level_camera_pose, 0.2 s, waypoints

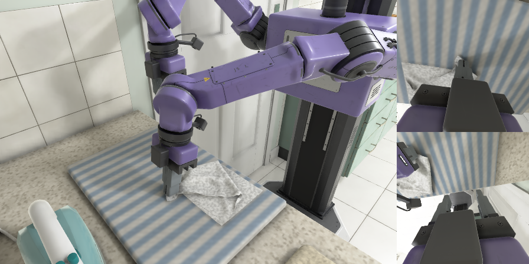R -83 302 600, 0 100 0, -67 0 74, 62. L -74 424 421, -14 98 -12, -68 0 73, 1. Camera 459, -2 55 84, 100 3 0
R479576400500600500433500574062 L482606355486598488432500573001

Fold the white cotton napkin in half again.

L482606355486598488433499574000
